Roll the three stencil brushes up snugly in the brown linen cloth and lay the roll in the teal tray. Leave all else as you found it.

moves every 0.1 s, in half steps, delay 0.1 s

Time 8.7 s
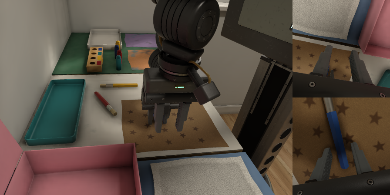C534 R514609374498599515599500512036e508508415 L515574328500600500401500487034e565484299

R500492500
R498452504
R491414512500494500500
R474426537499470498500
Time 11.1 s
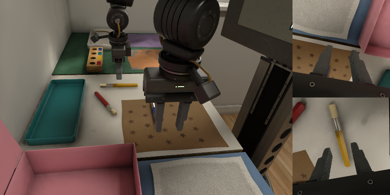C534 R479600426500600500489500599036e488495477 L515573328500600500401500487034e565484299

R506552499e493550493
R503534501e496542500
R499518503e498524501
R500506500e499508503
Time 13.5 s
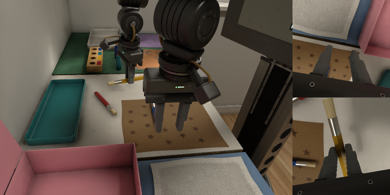C534 R492597411500600501444500583016e488495463 L514574328500600500401500487034e565484299

R564498429500430500500
R564500429499430498500
R562500429499432498500
R560500430498432501500
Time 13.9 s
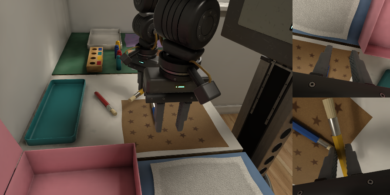C534 R504597398500600501413500549016e491494450 L515573328500600500401500487034e565484299

R563500430498430501500
R560504434499432498500e537492423
R553512441499436498500
R536538459500458500500
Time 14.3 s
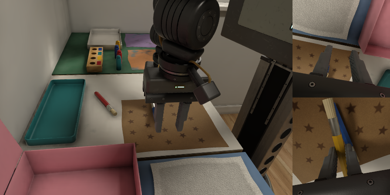C534 R519598382500600500400500494016e500493429 L515573328500600500401500487034e565484299

R519562481500484500500
R507556493
R502538499
R498518501
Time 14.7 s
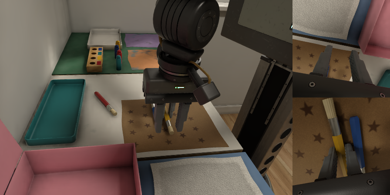C534 R521608379501600501401501487016e502500424 L514574328500600500401500487034e565484299

hold
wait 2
R500500500500500500510
R500500500500500500507
hold
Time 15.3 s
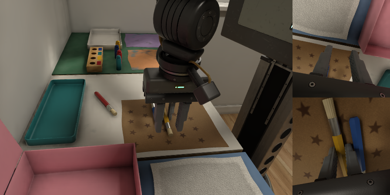C534 R521610379500600500401500487016e502502424 L515574328500600500401500487034e565484299

hold
R500490500
R494450501
R480412505500496500500
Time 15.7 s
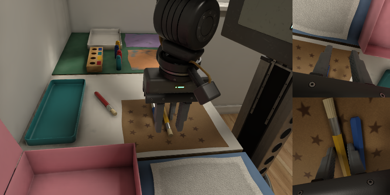C534 R521609379500600500401500487023e502502424 L515574328500600500401500487034e565484299

R442424517500484500500
R405460526500472500500
R382486531500468500500
R377492529500466500500
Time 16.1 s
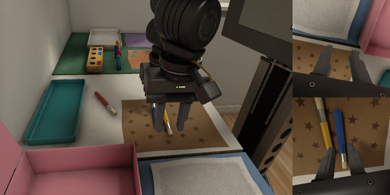C534 R510595382500600500403500477023e499490432 L515573328500600500401500487034e565484299

R378492531500466500500e480506540
R382492531500466500500e478524537
R382494531500468500500e482528528
R389494529498470501500e488524515
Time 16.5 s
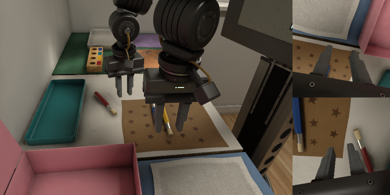C534 R484593389501600500412501453023e495492441 L515574328500600500401500487034e565484299

R430496520499480503500e494514506
R476498508501492502500
hold
hold
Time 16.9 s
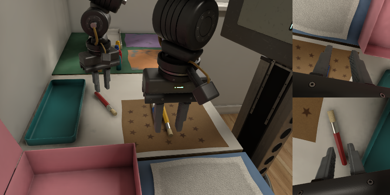C534 R468592393501600500419501441023e493495443 L514574328500600500401500487034e565484299

hold
hold
R498528515500500500513
R497554530e482546528
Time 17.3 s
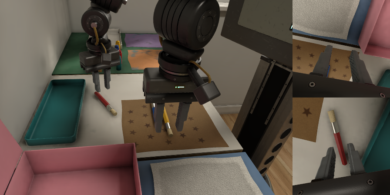C534 R468592393500600500419500441023e493495443 L515574328500600500401500487034e565484299

R498568527e481562523
R498564513e492550505
R499550503
R503532498
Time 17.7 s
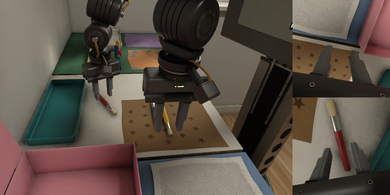C534 R467605398500600500419501441036e491505446 L514573328500600500401500487034e565484299

R502514499
hold
hold
hold
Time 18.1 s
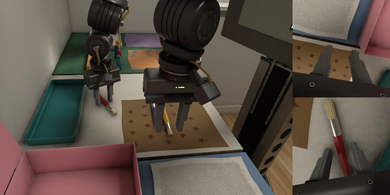C534 R468610397500600500419500441036e491508445 L515573328500600500401500487034e565484299

R500498500500502500473
hold
hold
hold
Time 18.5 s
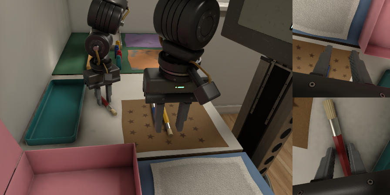C534 R468609397500600500419501442018e491508446 L515574328500600500401500487034e565484299

hold
hold
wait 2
R500490500
R502450499
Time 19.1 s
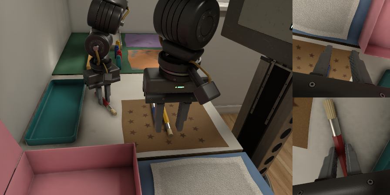C534 R468609397500600500419501442016e491508446 L515574328500600500401500487034e565484299

R511410495
R549414484500512500500
R585448471500524500500
R605478461500530500500
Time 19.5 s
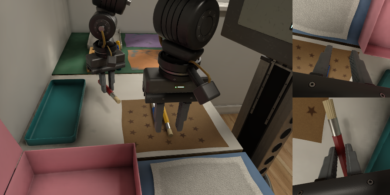C534 R477593394499600500414499449016e491497448 L515573328500600500401500487034e565484299

R612494456502532499500
R615500457501534497500
R615502457499534498500
R613504458500534500500
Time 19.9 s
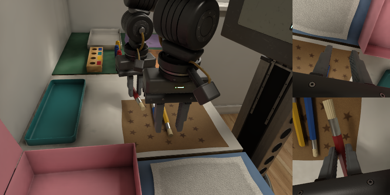C534 R498592386500600500405500468016e493498443 L515574328500600500401500487034e565484299

R605514461500532500500
R572542472500522500500
R535566485
R512562497499502498500
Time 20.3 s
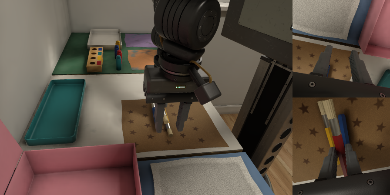C534 R517599379499600501401500487016e497503431 L515573328500600500401500487034e565484299

R501542502
R500520500
hold
hold
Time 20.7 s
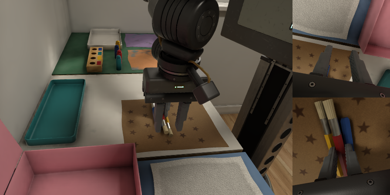C534 R517606379500600500401500487016e497511430 L515573328500600500401500487034e565484299

hold
R499500503500500500518
hold
hold
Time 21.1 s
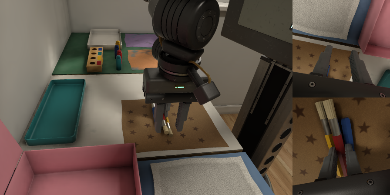C534 R517606379500600500401500487022e497511430 L515574328500600500401500487034e565484299

hold
R497494499e500486500 L496504505
R482468509 L471530530
R461446520 L446558557
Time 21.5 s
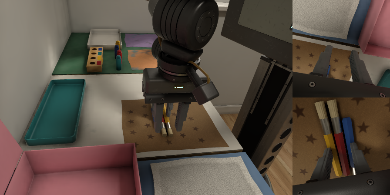C534 R517605379500600500401500487034e497510430 L514574329500600500401500487034e565485300

R431464536 L432574573
R409496547 L430574574
R400512551 L433578570
R404518546 L437578565
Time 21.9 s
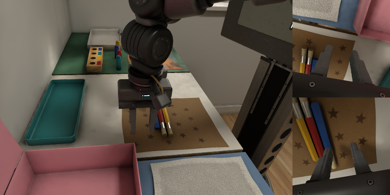C534 R501600387500600500401500487034e493504439 L500590344501600500401501487034e552496314

R426532536 L459578544
R450546526 L480578524
R475544513 L493564507
R492532503 L499544498
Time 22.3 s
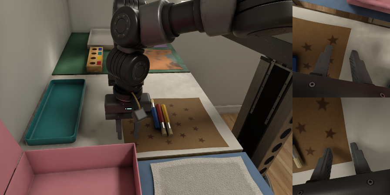C534 R487607394500600500401500487034e490508447 L492606352501600500401501487034e544510329

R500518500 L502522499
hold
hold
hold
